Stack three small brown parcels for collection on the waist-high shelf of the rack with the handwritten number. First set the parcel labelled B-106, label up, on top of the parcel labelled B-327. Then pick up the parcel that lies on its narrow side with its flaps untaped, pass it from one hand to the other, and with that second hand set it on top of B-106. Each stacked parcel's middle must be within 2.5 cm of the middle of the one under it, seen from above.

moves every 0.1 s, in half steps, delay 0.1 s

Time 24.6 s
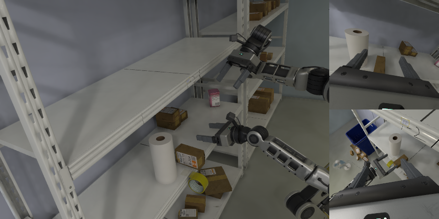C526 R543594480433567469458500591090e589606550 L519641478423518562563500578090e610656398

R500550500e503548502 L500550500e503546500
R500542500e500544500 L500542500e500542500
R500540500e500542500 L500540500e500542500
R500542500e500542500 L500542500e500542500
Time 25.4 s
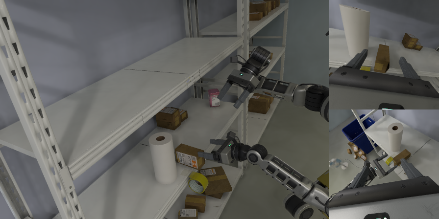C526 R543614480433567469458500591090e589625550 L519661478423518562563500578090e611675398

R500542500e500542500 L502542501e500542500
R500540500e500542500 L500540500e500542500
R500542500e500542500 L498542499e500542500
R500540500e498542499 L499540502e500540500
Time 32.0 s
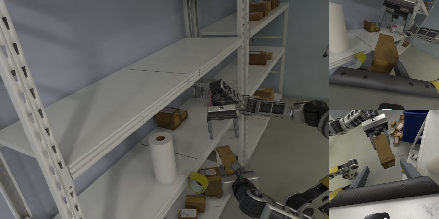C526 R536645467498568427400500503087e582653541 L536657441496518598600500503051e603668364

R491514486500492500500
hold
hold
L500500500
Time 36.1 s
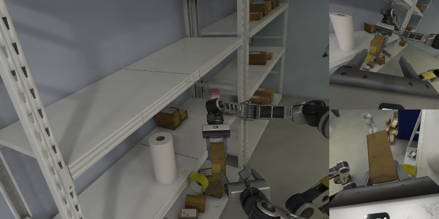C526 R526663471481568429403499525052e588659547 L537645414497518598600501503090e605660352

R461498576500540500500 L500492463
R462494574500538500500 L500496483
R463494572500538500500 L501498496
R463492572500540500500
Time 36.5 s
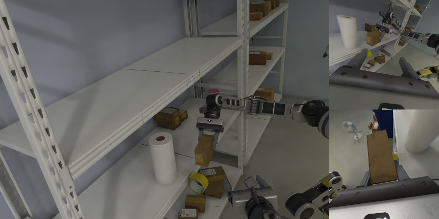C526 R518662485464568436413499549052e595656554 L537643409497518598600501503090e606659351

R461490571500540500500
R464488571500538500500
R465488569500538500500
R465488569500540500500
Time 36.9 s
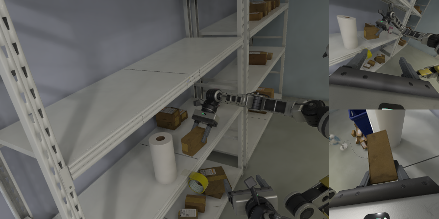C526 R511660500447568449430500572051e599653557 L537643409497518598600501503090e606659351

R465488569500540500500
R467486570500540500500
R468486569500538500500
R468486569500538500500
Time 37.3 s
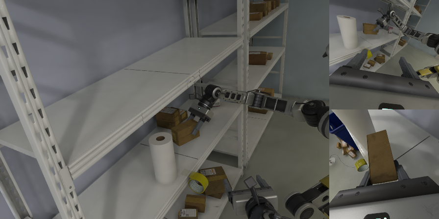C526 R503657517434568469457500590051e599651558 L537643409497518598600501503090e606659351

R468486569502538501500
R470486570502540501500
R470486573500540500500
R472486574500540500500
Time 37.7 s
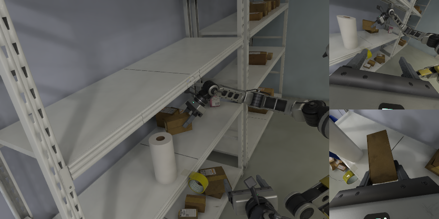C526 R497654530428568487482500598051e597651556 L537643409497518598600501503090e606659351

R473488572500538500500
R475488574501538498500
R475488576500540500500
R477486578502540501500
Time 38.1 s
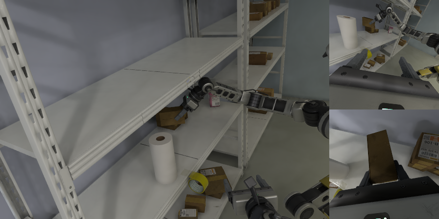C526 R491652546428569507510500599051e592650552 L537643409497518598600501503090e606659351

R478488579502540501500
R480490583500538500500
R482490587500538500500
R489494584502534501500
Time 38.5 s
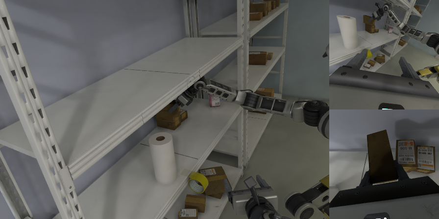C526 R487650564433569528538500592051e586646547 L537643409497518598600501503090e606659351

R496498575502528501500
R504500558500518500500
R505500536500508500500
R504502518
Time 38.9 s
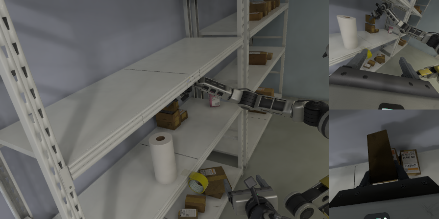C526 R486649578439569539554500584051e584643544 L537643409497518598600501503090e606659351

hold
R500500500
hold
hold
R496508502
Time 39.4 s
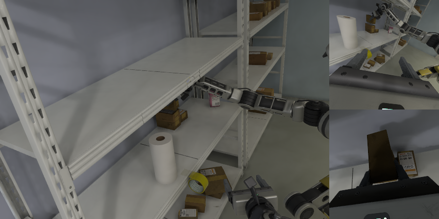C526 R487649579439569540554500584051e584643545 L537643409497518598600501503090e606659351

R492516507502500501500
R492522507
R495520504
R498516503
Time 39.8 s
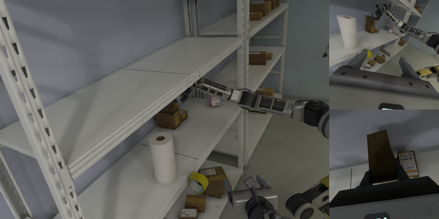C526 R485653580439568540554500584051e584645545 L537643409497518598600501503090e606659351

R499512502
hold
hold
hold
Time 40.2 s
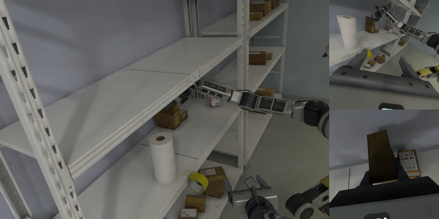C526 R485655581439568540554500584051e584645545 L537643409497518598600501503090e606659351

R500500500500500500539
hold
hold
hold
hold
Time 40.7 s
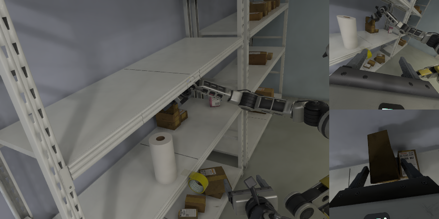C526 R485655581439568540554500584090e584645545 L537643409497518598600501503090e606659351

hold
hold
hold
hold
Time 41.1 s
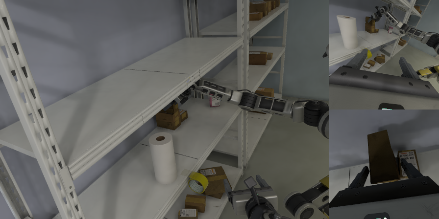C526 R485655581439568540554500584090e584645545 L537643409497518598600501503090e606659351

R510496493
R525492484
R547490470
R564490458
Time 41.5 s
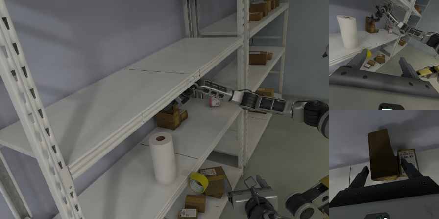C526 R490653577438568540554500584090e589647550 L537643409497518598600501503090e606659351

R581488449
R588490443
R586494445
R576496449
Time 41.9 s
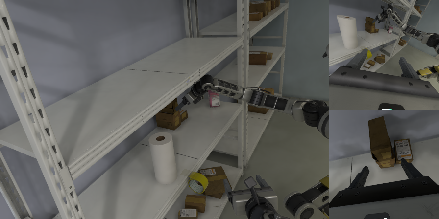C526 R506651567438567540554499584090e604647561 L537643409497518598600501502090e606659351

R558498463
R537500478500500497500
R516500489
hold
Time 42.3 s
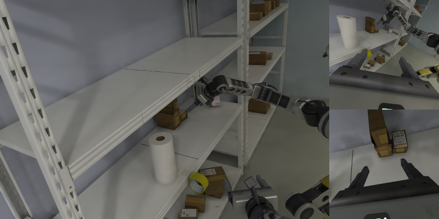C526 R516651560439568541554499584090e610645564 L537643409497518598600501502090e606659351

hold
R500500500
hold
hold
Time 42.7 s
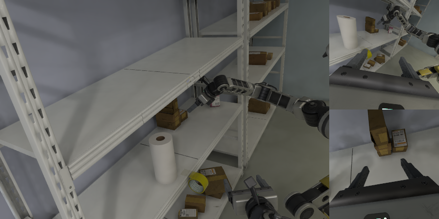C526 R516651560439568540554499584090e610645564 L537643409497518598600501503090e606659351

hold
hold
hold
hold
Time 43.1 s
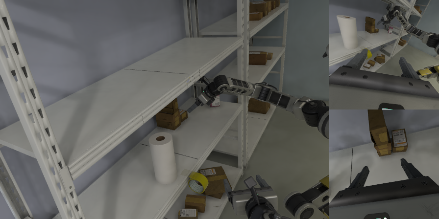C526 R517651560439568540554499584090e610645564 L537643409497518598600501503090e606659351

hold
hold
hold
hold
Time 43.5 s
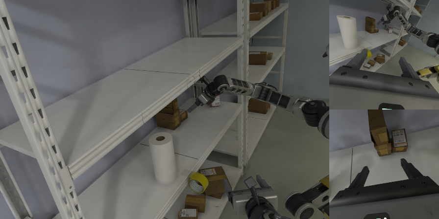C526 R517651560439568540554499584090e610645564 L537643409497518598600501503090e606659351

done
